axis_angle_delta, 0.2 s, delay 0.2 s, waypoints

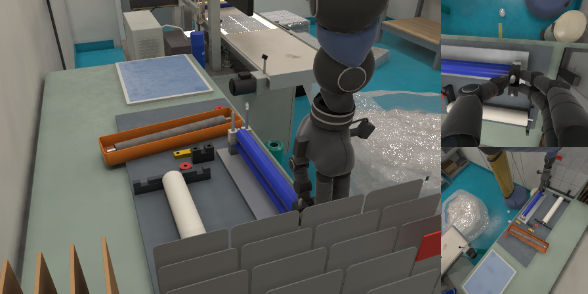R 635 -330 989, -2 -12 -99, 16 98 -12, 14, tips 0 -18 176, 15 18 177, -15 18 177. Base. Camera 1008 55 1442, -39 -74 -54, -88 47 -2

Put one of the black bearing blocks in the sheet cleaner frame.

position: 0.0 0.0 -0.1; rotation: 0.97 -0.26 -0.02 0.4; gripper: 2.2; thumb: 0.0 -0.5 0.0; index: 0.0 0.5 0.0; middle: 0.0 0.5 0.0
base: 0.0 0.0 0.1
